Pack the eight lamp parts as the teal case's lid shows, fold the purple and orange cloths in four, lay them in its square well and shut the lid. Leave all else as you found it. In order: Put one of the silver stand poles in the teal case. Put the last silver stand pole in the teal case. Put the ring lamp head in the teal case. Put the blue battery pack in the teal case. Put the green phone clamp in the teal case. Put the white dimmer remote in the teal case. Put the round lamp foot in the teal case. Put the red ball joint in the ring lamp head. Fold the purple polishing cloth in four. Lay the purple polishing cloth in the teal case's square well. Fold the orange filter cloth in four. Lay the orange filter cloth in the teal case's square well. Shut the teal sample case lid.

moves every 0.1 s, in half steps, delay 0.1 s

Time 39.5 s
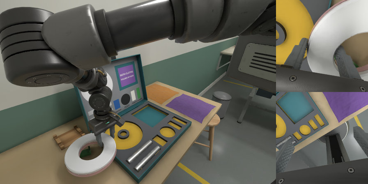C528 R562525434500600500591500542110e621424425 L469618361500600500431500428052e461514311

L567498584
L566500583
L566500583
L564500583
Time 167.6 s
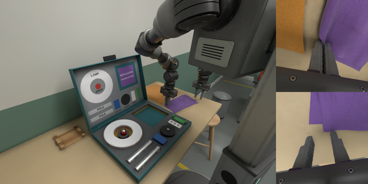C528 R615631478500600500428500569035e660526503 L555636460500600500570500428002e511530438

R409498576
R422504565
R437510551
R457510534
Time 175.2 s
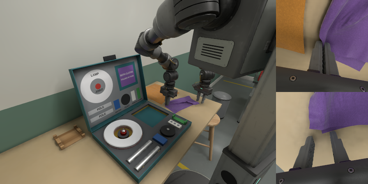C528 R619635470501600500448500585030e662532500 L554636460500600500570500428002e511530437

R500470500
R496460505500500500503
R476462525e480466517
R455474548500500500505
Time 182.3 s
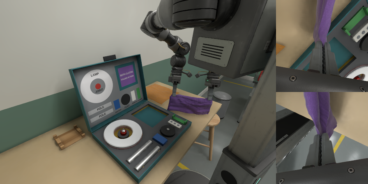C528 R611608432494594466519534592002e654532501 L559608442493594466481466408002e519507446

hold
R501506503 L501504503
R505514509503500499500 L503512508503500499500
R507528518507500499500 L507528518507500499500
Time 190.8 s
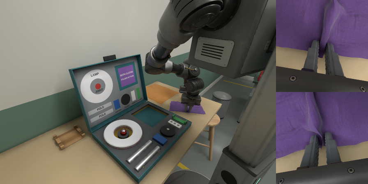C528 R589636463496598480402500520008e638534500 L585636441504598520598500480011e523551427

R493504501 L490504502500500500495
R492504503 L490504502500500500495
R492504503 L493504501500500500495
hold
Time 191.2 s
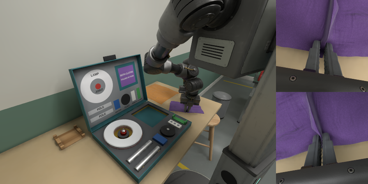C528 R588636463496598480402500520005e638534499 L584636441504598520598500480010e521551427

hold
hold
L497498501
L497492501500500500516
L506492501
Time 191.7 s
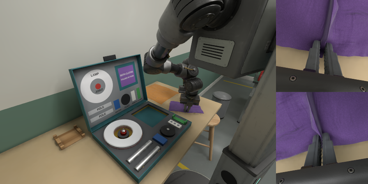C528 R588636464496598480402500520005e637534499 L584636441504598520598500480010e521551427

L514494497
L516498498
hold
L502502501
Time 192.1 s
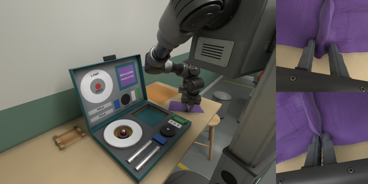C528 R588636464496598480402500520005e637534499 L586635441504598521598500480026e522551427

L498506499
L498508499
L500508500
L500506500
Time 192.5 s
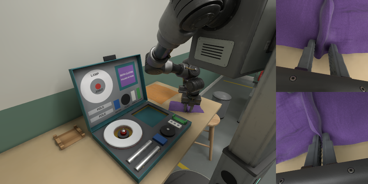C528 R588636464496598480402500520005e637534499 L586636441504598520598500480026e522551427

L500504500500500500496
hold
L496502500500500500492
L496504500
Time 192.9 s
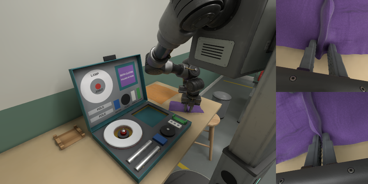C528 R588636464496598480402500520005e637534499 L586636441504598521598500480018e522551426

L493504501500500500496
L493504501
L493504501498500499493
L493504501498500499493
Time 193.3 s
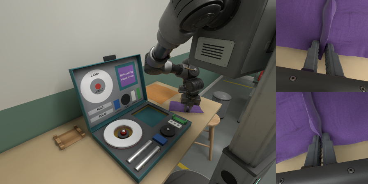C528 R588636464496598480402500520005e637534499 L585636441504598521598500480007e522551426

L493504501500500500495
L492504503
L492504503
hold
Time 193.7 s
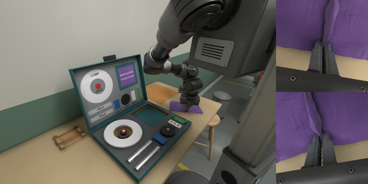C528 R588636464496598480402500520005e637534499 L583636442504598521598500480003e520551426

hold
hold
L496498500
L496492500
L497486501
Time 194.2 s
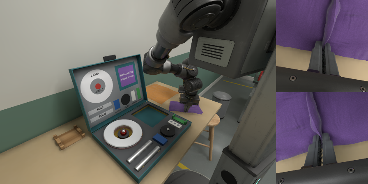C528 R588636464496598480402500520005e637534499 L583636441504598521598500480003e520551426

L499482502e502488512
hold
hold
hold
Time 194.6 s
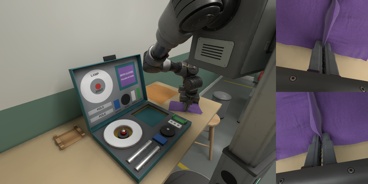C528 R588636464496598480402500520005e637534500 L583633442504598521598500480003e520549428

R500498500 L500496500
R500492500 L502492501
R500478500 L502484501
R500466500500500500495 L503478499
R498458499 L503474499
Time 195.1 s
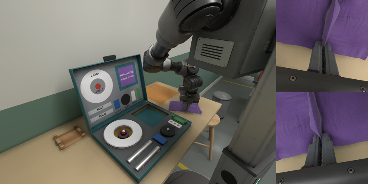C528 R588635464496598480402500520004e637533500 L583632442504598521598500480003e520549428

R498460499 L503474499
R500468500 L500480500
R500480500 L500488500
R500490500
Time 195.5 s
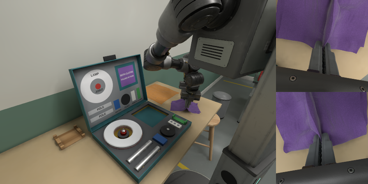C528 R588627464496598480402500520003e638529502 L583627442504598521598500480003e521547430

L501498498
hold
hold
hold
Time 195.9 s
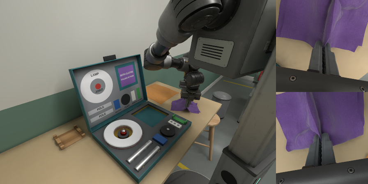C528 R588626464496598480402500520003e638528502 L583627442504598521598500480003e521547430

R500492500499500497500 L500488500499502497500e494480513
R500478500499504493500 L497472501498504495500e486462522
R498456499498510490500 L492452503498510490500e467450525
R498440499497516486500e477456512 L483438504497514488500e450438526
R492426499497522488500e483450514 L474426504496522489500e439422530
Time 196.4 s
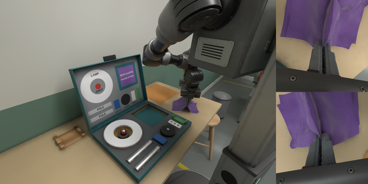C528 R588622464498598479403503523003e636525503 L583622442507598520597497477003e518541433

R486422498497528492500e489450515 L465420505497528492500e440420524
R476428496499532497500 L453426504497534497500e433430510
R466436494500534500500 L439436504498536499500e423440497
R450450489500534500500 L428450502500534500500
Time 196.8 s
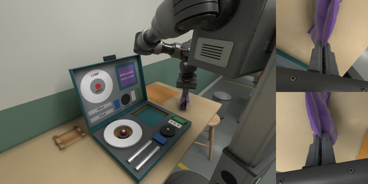C528 R585608464500597478408509539003e634516506 L577608443516597516592491461003e507527437

R439464485500532500500 L418464499500532500500
R427476482501528503500 L411476494501528503500
R424484480503524503500 L407484493502524505500
R422488479504520506500 L409490489504520506500
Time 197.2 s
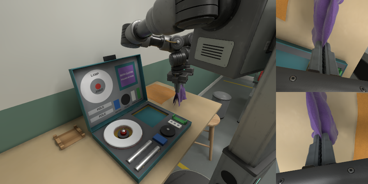C528 R575601461495598479418508557003e628513505 L562600443518598512581492442003e490519433

R421490477506518507500 L410492487506518507500
R417494475506514507500 L409494483506514507500
R415496474506510507500 L408494480506510507500e429478443
R413498474506506507500 L408498476506506507500e433482439
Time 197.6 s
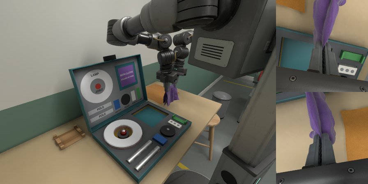C528 R560599457489598483426503567003e615514501 L545598441516598514574497433003e475515423

R412498473508502508500 L412498473506502507500e434484435
R410500470508500508500 L413500469506500507500e436490427
R411500468508500508500 L414500467508500508500
R413502465507500509500 L412502467507500509500
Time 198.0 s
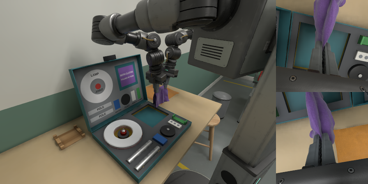C528 R543599452484598487427498569003e602514494 L528598436512598517572503431003e462512411

R415502464509500510500e434498450 L414504463507500509500
R422502464507500509500e437496449 L419504465508500508500
R429502467508500508500 L427504467508500508500e458506406
R447504475 L446502474
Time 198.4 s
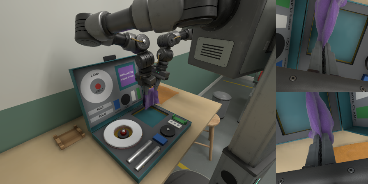C528 R527599445479597491428490568003e589514485 L511598429507597521572510431003e452511394

R464502482505500504500 L464502482503500503500
L483500493
R496500498
hold
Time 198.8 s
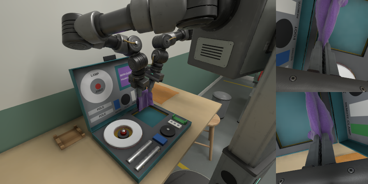C528 R519599441477597494428487568003e583514479 L503599425505597524572514431003e447512383

hold
hold
hold
hold
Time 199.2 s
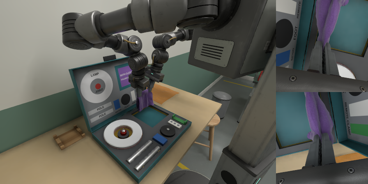C528 R519600442476597494428486568003e583514479 L503599425505597524572514432003e447512383

L502500501
hold
R500500500
hold
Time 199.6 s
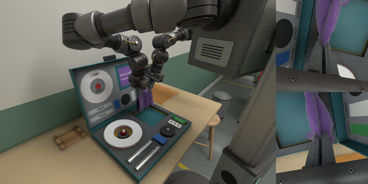C528 R519600442476597494428487568003e583514479 L503599425505597524572514432003e447512383

hold
hold
hold
hold
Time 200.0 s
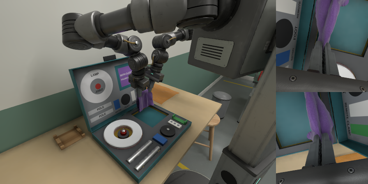C528 R519600442477597494428487568003e583514479 L503599425505597524572514432003e447512383

hold
R497504503 L495504502
R491510507 L489510506
R485524511 L483524510
R481536514 L482536512
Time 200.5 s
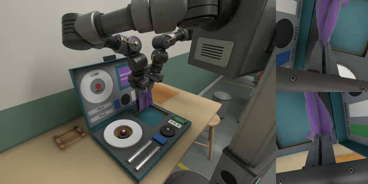C528 R518601442477597494428487568003e582515478 L502600426505597524572514432003e447513382

R485550511 L483548510
R491554505 L491554505
R502554496501502503500 L502554496502500501500
R511550490 L512550488
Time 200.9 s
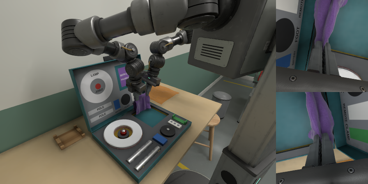C528 R515609444477597494428487568003e582520475 L499608428505597524572513431003e448518379

R522542479 L522540479503500503500
R530534471501500503500 L530534471
R537530466503500503500 L536530467503500503500
R539528465 L537528464e512530497
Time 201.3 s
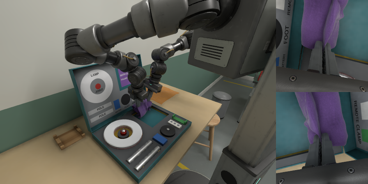C528 R519618440475597495429485568003e585528474 L504617423503597525571515432003e450526377

R537528466503500503500 L538528466504500502500
R536530467e511522496 L537530466504500502500
R536532467 L535532465503500503500
R534532467502500501500 L534532467
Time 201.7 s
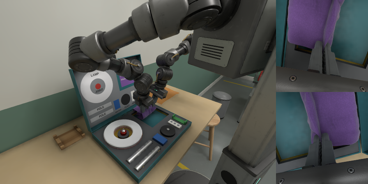C528 R525623434473596497429483568003e587531474 L510622418502596527571517432003e452531376

R535532465 L534532467
R536532467503500503500 L535532469502500501500
R535532469 L533530469504500502500
R532530470 L532530470
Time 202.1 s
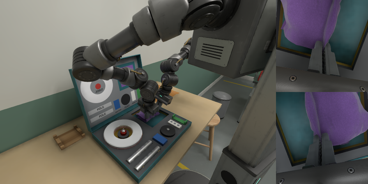C528 R532629428473596498429481568003e589537472 L516628412501596528571519432003e455539373

R525522476502500501500 L525522476501500503500
R518516484 L518516484
hold
L502504496
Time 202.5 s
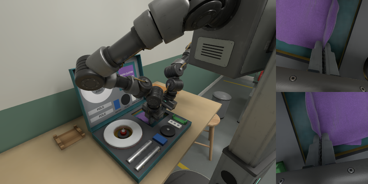C528 R536633423471596499429479568003e591541471 L521633407499596529571521433003e458545369

hold
hold
hold
R503502499503500503513 L502500501505500504513e501504494
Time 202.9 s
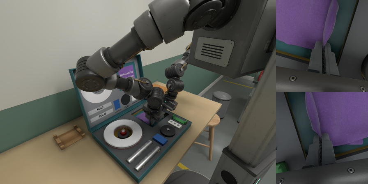C528 R537633423471596499429479568003e591542471 L521633406499596529571521433003e458545368

R505502498508500508500 L504498500509500508500e504512485
R506500496510500511500 L510498498513500510500
R505496493510500511500e508512497 L507494494510500511500
R505492493e512514497 L503492493
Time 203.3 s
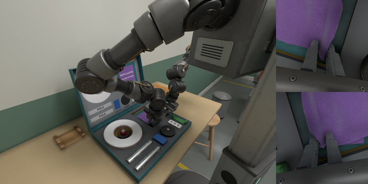C528 R538633422466594504431472566016e592543470 L523633406495594534570528434016e460548364

R507492494e513514499 L502490494
R506486496e508508501 L505486498
R506480496 L506480496
R504484495 L506484496e499492528
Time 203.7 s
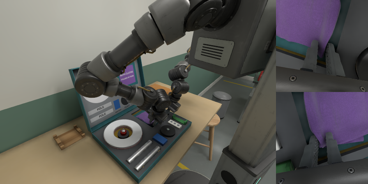C528 R539632421464593506431470566016e594545470 L523631405493593536569530434016e460548364

R503492497502500501500 L502492496e498486549
Le498480565
Le501480564
R502498501498500499503 L506498501498500499503e501482548
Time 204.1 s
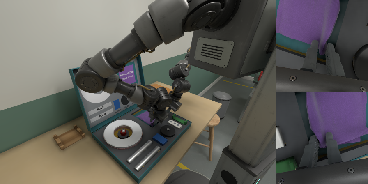C528 R539630421464593506431469565016e594545471 L524629404493593536569531434016e459546371

R503492497497500497500 L515494496495500496500e499488523
R507486494496500494500 L509488493493500495500e495490502
R507486494495500491500 L507486490492500494500e498502490
R509486495495500491500 L501486487493500497500e508506506
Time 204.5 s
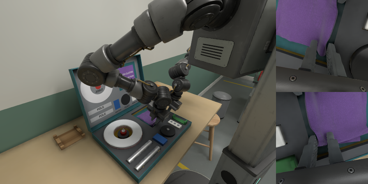C528 R540629420466594505431471566019e594544471 L526628404495594534569528434019e459543376

R508480501496502489500 L504482495492500494500e519504543
R515470511493502486500 L504472502486498492500e524490586
R519462521490500483500 L503462512482498490500e524466612
R528458542487500479500 L501460524476498490500e519438619
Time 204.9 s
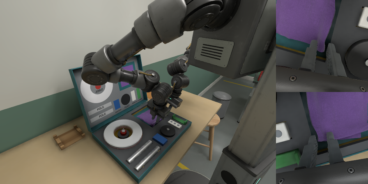C528 R542625420472596502429478567019e592542471 L527624403499596529571521432019e461544382

R530458556488502477500e508450547 L504460532475498492500
R522472544492502483500e505460535 L502474525481498494500
R511486520498500490500 L502486512
hold
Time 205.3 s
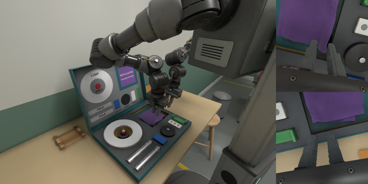C528 R547617429485599495428493569019e593534479 L527617408504599516572508431019e463533400

hold
hold
hold
hold
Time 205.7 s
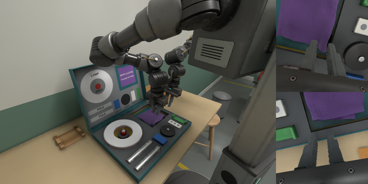C528 R547617429486599495428494569019e593533479 L527616408504599515572507431019e463532401

R501502503 L503500503
hold
L502500501
hold
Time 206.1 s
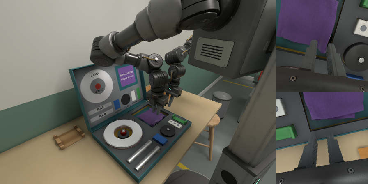C528 R547617429486599495428494569019e593533479 L527616409504599515572507431019e464532401

R502500501
hold
R504500506 L502500505
R509498515 L506500511498500499500
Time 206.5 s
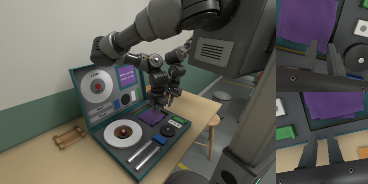C528 R547617429486599495428494569019e593533479 L527617409504599515572507431019e464532401

R519498537499500497500 L510500526496500498500
R532498562498500495500 L516498544494500499500
R545500587499500491500 L522498561492500499500
R553498599499500491500 L526498572492500499500
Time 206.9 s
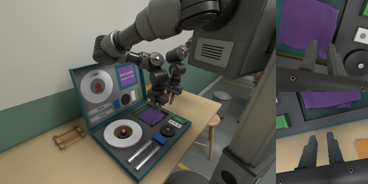C528 R551617437488599494428496569019e597532483 L529616414505599512573505431019e466531405

R555498604499500491500 L528498577492500499500
R555500606499500491500 L528498577493500501500
R552500607501500492500 L527500579493500501500
R551502609502500494500e565470541 L526500581495500502500
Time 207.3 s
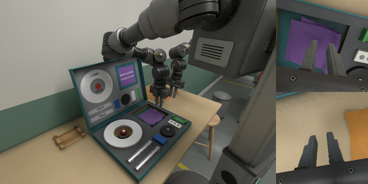C528 R562617457494600494427500569019e610528494 L534616428505600507573501431019e472528415

R551504609504502495500 L523504584495500502500
R551508609504502495500 L522508581496502505500
R552514607506502496500 L522514581496502505500
R549518608506502496500 L522520581496502505500
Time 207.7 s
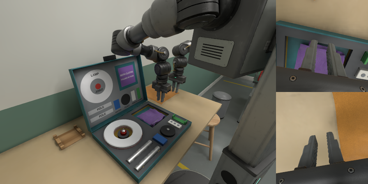C528 R571618478497600496428501569019e622523501 L539618444503600503572500431019e482527424

R546526605506502496500 L519528582496502505500
R545534604504502495500 L518534584e570504539
R538548595503502497500 L517546581498502504500
R527562579 L513560571
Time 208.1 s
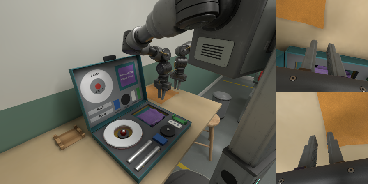C528 R580623498500600499429501570019e631522503 L543623460501600500571499430019e494527431

R514562554 L509562550
R506550531 L503550529
R499528513 L501530513
R499512502 L498514504
